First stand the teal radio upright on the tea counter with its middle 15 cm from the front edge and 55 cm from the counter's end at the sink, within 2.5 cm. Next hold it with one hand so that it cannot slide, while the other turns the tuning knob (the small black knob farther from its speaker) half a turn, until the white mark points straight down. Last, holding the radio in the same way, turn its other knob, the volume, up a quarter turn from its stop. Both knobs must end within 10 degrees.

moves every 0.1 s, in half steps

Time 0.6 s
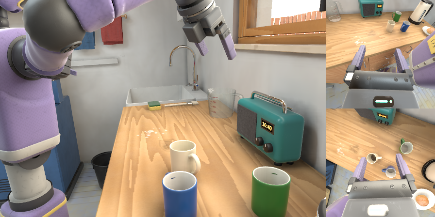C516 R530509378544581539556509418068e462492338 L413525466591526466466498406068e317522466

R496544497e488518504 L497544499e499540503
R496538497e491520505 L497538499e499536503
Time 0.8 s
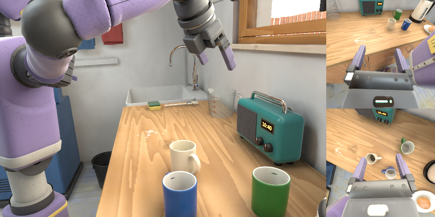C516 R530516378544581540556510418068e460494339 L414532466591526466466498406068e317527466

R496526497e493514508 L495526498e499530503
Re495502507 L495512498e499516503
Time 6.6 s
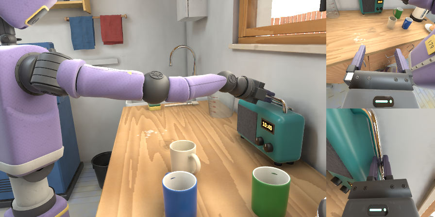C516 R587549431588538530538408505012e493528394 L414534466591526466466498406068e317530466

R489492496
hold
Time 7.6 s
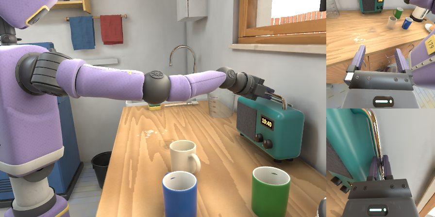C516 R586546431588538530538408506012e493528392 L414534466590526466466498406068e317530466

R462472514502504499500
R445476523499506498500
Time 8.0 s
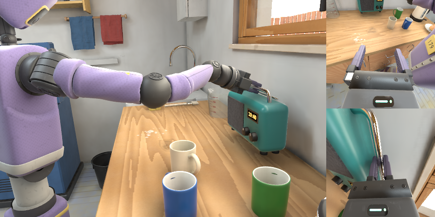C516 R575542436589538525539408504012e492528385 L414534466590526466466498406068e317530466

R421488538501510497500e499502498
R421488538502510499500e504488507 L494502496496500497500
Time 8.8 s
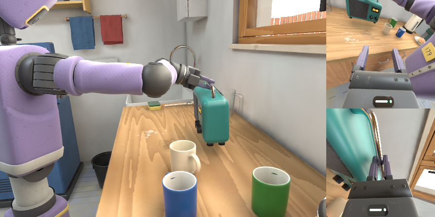C516 R543540450592538511538408498012e494522390 L417540463592514464467479408054e320540464

R417496522499510498500e498502546 L519532484467496497495
R416496520500510500500e497498551 L520532486468496498500
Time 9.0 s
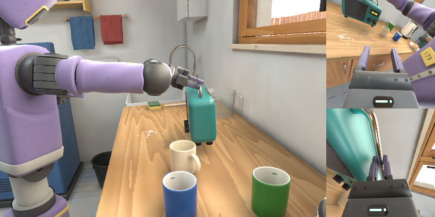C516 R532540453592538506538408496012e494522394 L421545461593507464468464412049e322546463

R415498518502510499500e495492552 L519532484467496501496
R422498515502508499500e493484553 L520528486469496500500
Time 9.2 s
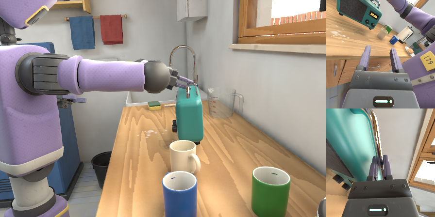C516 R523540455593538503538408494012e493521399 L423548460593502464469453417045e324550461

R428500514500506500500e491454554 L518526487473496500500
R428502512500506500500e482418563 L520526486474496502497e513518495
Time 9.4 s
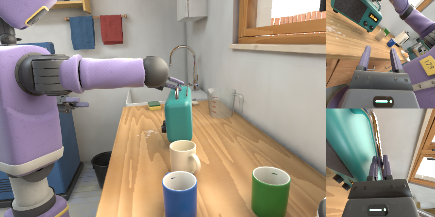C516 R517541456592538501538408493012e492517405 L425551459594499465470446421045e327554460

R423498507499510498500e466402575 L525530483470496504500e529530490
R417498504498512496500e451410581 L529534481469496505500
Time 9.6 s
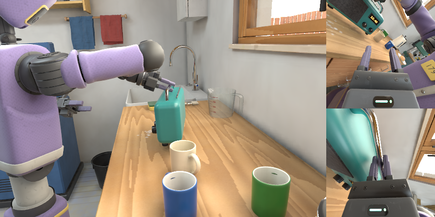C516 R507542458592539498538408492012e489507412 L429555457594495468472435429042e329557458

R418500501501512497500e443436578 L532536479467498505500
R427502501501510497500e446458566 L534534478468498507500
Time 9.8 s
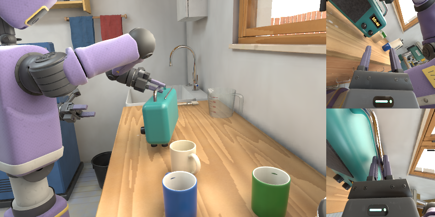C516 R500542458592538494537408491012e483499420 L432558455595493469474429435042e333561456

R440506501499508498500e455476552 L536534478467498510500
R460510500e464494540 L537536477467498510500
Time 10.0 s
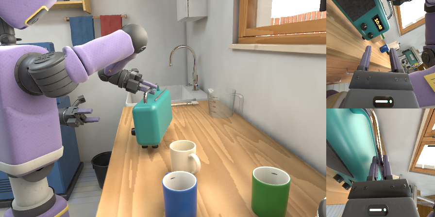C516 R493543458592538491537408489012e478497426 L436562453595492470476420445042e337564455

R479516499e478502527 L541536475468498512500
R493516499e485506519 L544534476467500514500
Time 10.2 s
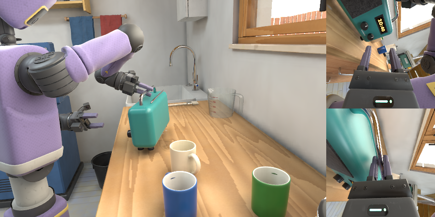C516 R489546459592538490536408489012e476497428 L442567449596492472480411458042e341567454

R499512498e490502512 L544532476467500514500
R501508497e493502508 L544530476469502514500
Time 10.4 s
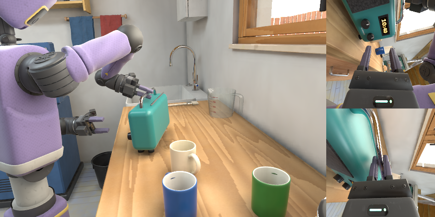C516 R489548459592538490536408489012e475497429 L447571447596493473485406471042e346569454

R500502496e496500504 L544528476470502515500
R500500496500502500512 L542526477472502516500e548502520
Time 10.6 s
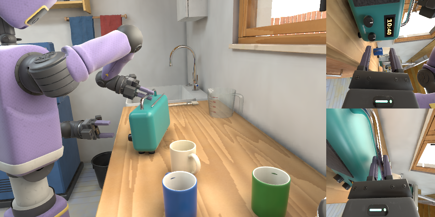C516 R490548458592538490536408489012e475497430 L453574444596495473490402482042e351570454

R503496496 L537522479474502515500e544500520
L529516483479502513500e539498514
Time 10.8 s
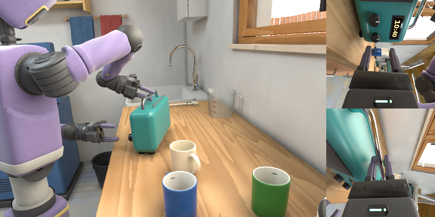C516 R490548458592538489537408488017e475497429 L456576442596497472494401490042e356570456

R499496498 L520510490486502507500e528498511
L511504495491500505500
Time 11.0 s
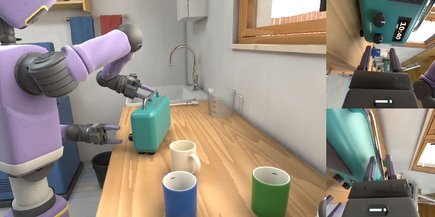C516 R490548458592538489536408488024e475496429 L460578440596499472498400499042e359570457

hold
L499498498
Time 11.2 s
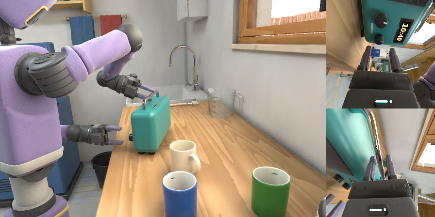C516 R490548458592538489536408488024e475496429 L460578440596499472500400500042e360570457

hold
hold
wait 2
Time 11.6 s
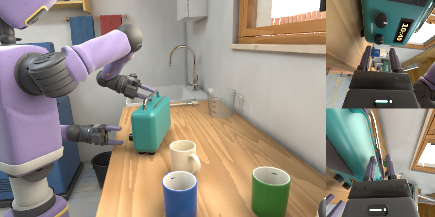C516 R490548458592538489536408488024e475496429 L461578440596500472500400500042e360570457

R501500497 L497498499
R504502498 L497496499
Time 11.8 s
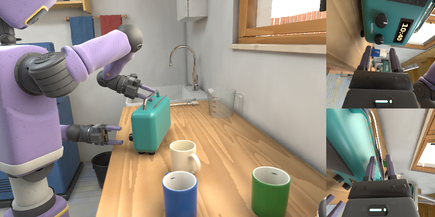C516 R491548458592538489536408488024e475497429 L460578440596500472500400500042e360570457

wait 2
R496498497
hold
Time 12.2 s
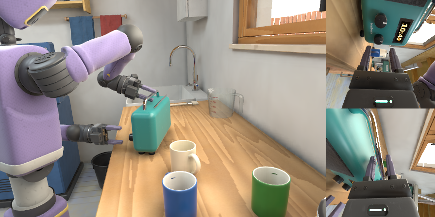C516 R491548458592538489536408488024e476497429 L460578440596500472500400500042e360570458

R497498499499498498500 L499500498
R500498500499496498500 L505502497
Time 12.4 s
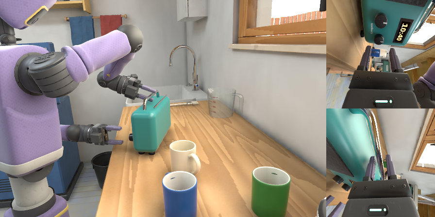C516 R491548459592537490536407489024e476497429 L461578440596500472500400500042e360570457

R502500499500496500500 L513502495500498500500
R502500499500494500500 L523504493501496502500
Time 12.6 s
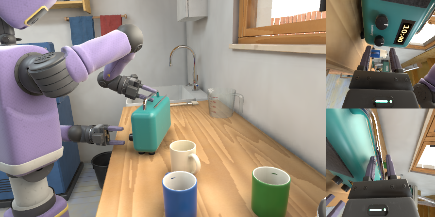C516 R492549459592537492536407490024e476497429 L463579440596500473500400500042e361570457

L531504491501496502500
L531502491
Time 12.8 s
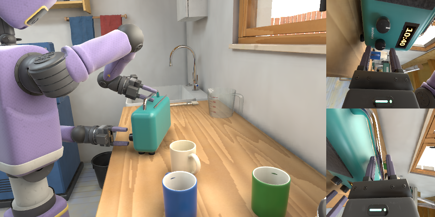C516 R492549459593537493536407490024e476496428 L467580439597500474500400500042e365571456

L527500491500498500500
L517500494
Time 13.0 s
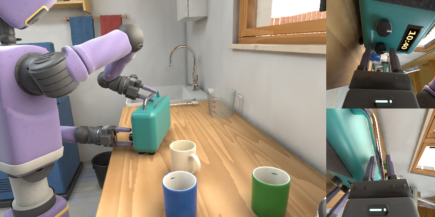C516 R492549459593537493536407490024e476496428 L470580438597500475500400500042e368571455

L509498495
hold
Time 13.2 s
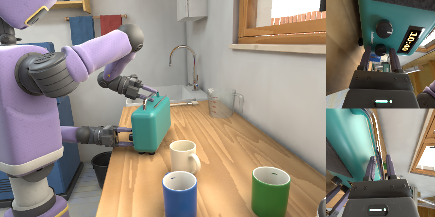C516 R492549459593537493536407490024e476496428 L471580438597500475500400500042e369571454

hold
R497498499500500500476 L497498499500500500460
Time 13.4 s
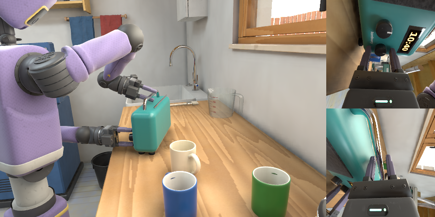C516 R492549459593537493536407490024e476496428 L471580438597500475500400500042e369571454

L497498499500500500460
L497498499500500500460
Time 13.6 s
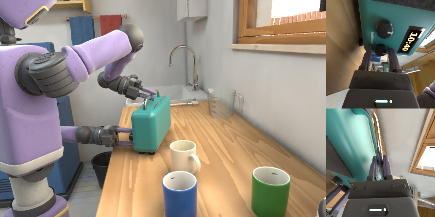C516 R492549459593537493537407490011e476497428 L471580438597500475500400500031e370571455

L497498499500500500462
R496496497
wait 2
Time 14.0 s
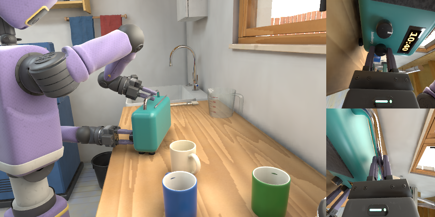C516 R492549459592537493537407490011e476497428 L471580438597501475501400500027e370571455

hold
hold
L497498499521500494500
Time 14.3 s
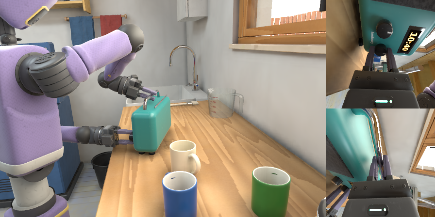C516 R492549459592537493537407490011e476497428 L471580438597501475500400498027e370571455

L497498499545500486500
L497498499571500480500
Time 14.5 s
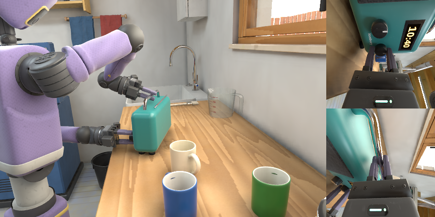C516 R492549459593537493536407490011e476497428 L471580438597500474494403477027e369571454

L497498499590500475500
L496496500596500474500
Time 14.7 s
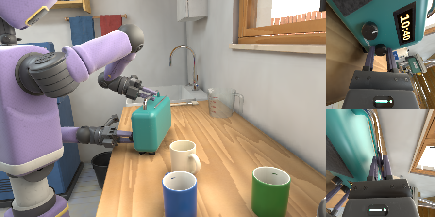C516 R492549459593537493536407490011e476497428 L471580438597501474488414451027e369572453

L496496500598500473500
L497496499597500471500
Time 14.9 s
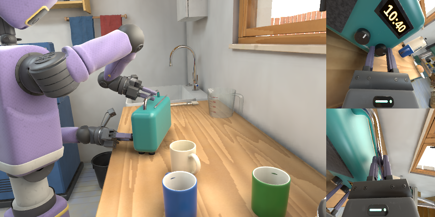C516 R492549459592537493537407490011e476497428 L471580438597501474479448418027e369572451

L497496499597500471500
L496496497598500473500
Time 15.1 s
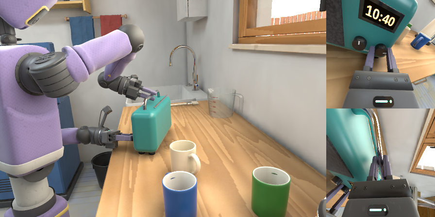C516 R492549459592537493537407491011e476497428 L471580438597501475475484405027e369574447

L496496497598500473500
L497496499598500473500
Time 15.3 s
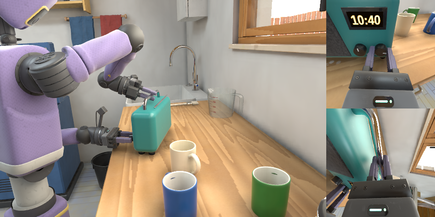C516 R492549458592537493537407491011e476497428 L471580438597501475475513404027e369574445

L497496499598500473500
L496496497598500473500
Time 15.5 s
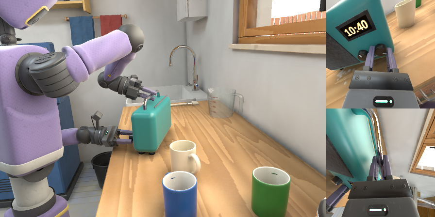C516 R492549459593537493537407491011e476497428 L471580438597500475479558421027e369575443

L496496497598502473500
L496496497598502473500
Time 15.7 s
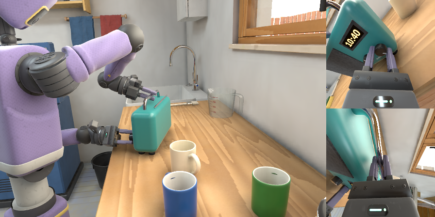C516 R492549459593537493537407491011e476497428 L471580438597500475486585449027e369575441

L496498497595500475500
L496498497579500478500
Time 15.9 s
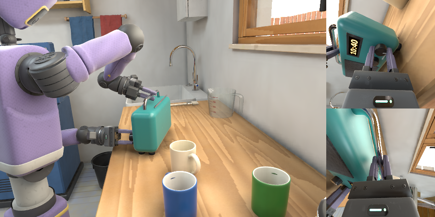C516 R492549458593537493536407491011e476497428 L471580438597500475495598481027e369575440

L496498497557502485500
R497496499500500500500 L496498497529502492500
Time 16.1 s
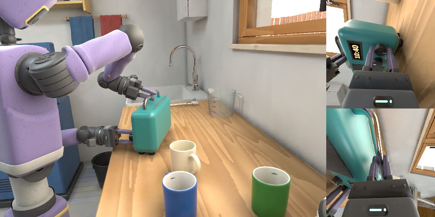C516 R492549458593537493537407491011e476497428 L471580438597500475500600499027e370575440

hold
hold
L496498497500500500510
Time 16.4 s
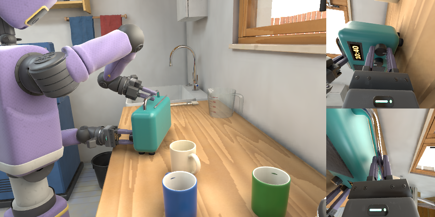C516 R492549458593537493537407491011e476497428 L471580438597500475500600500027e370575440

hold
hold
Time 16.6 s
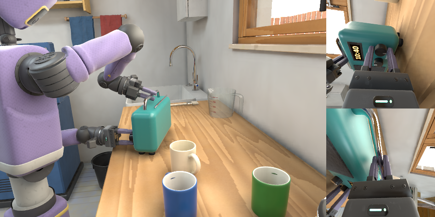C516 R492549458593537493537407491011e476497428 L471580438597500475500600501031e370575440

R496496500
R496496500 L496498500496500500500
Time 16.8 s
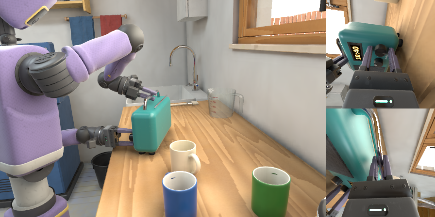C516 R492549459593537493537407491011e476497428 L471580438597500475500600500037e370575440

L494498501484500504500
L489498501471500508500
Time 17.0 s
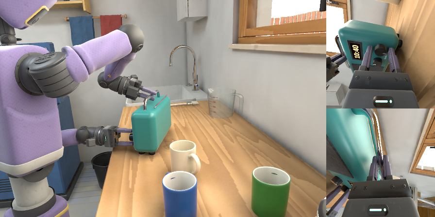C516 R492549459593537493537407491011e476497428 L471580438597500475499600495037e369575440

L481496503464500509500
L478496505464500509500
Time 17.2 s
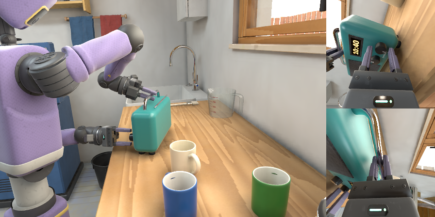C516 R492549459593537493537407491011e476497428 L468580438597500475494597478037e368575440

L478498505464500509500e485498514
L480498505464500509500
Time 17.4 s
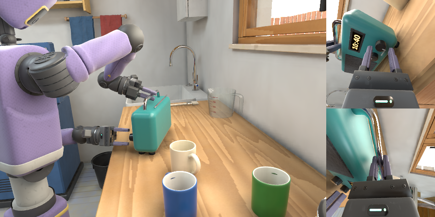C516 R492549459593537493537407491011e476497428 L467580439597500475491594468037e365575441

L487498509464500509500
L495498512464500509500
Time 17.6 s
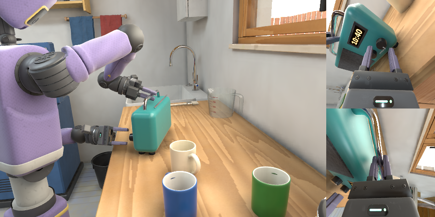C516 R492549459593537493537407491011e476497428 L465580440597500475487587452037e364575442

L499498516466500508500
L502498521466500508500
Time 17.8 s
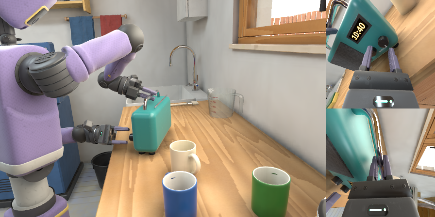C516 R492549459593537493537407491011e476497428 L466580442597500475485579441037e364575443

L504498525464500509500
L504498525464500509500
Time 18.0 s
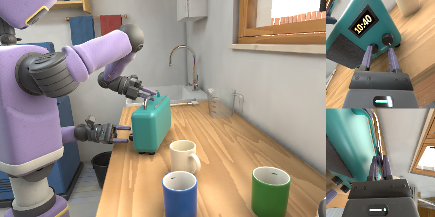C516 R492549459593537493537407491011e476497428 L467580446597500475482570431037e365574445

L505498522464500509500
L504498521465500511500
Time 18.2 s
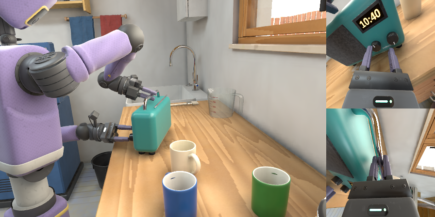C516 R492549459593537493537407491011e476497428 L467580448597500475479558421037e366574446

L504498516467500510500
L507498510466500508500
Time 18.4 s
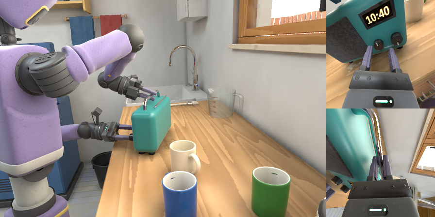C516 R492549459593537493537407491011e476497428 L468580450597500474477547415037e367573448

L512498501464500509500
L513498495464500509500
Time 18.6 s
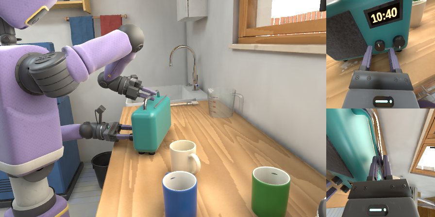C516 R492549459592537493537407491011e476497428 L470580450597500474476534409037e369573449

L515498495464500509500
L515498495464500509500
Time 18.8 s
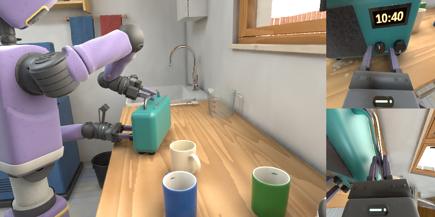C516 R492549459592537493537407491011e476497428 L472580449597500474475520405037e371573449

L511496495465498511500
L507496496469498509500
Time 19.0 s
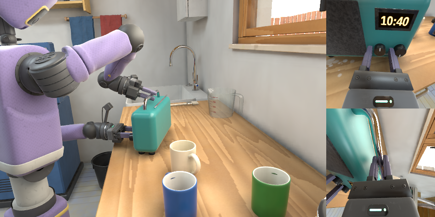C516 R492549459592537493537407491011e476496428 L474580449597500475475506403037e372572450

L501498497480500505500
hold
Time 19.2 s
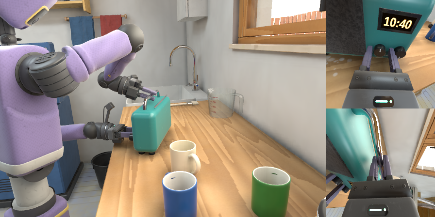C516 R492549459592537493537407491011e476497428 L474580449597500475475499403037e373572450

hold
L497498499502500499463
hold
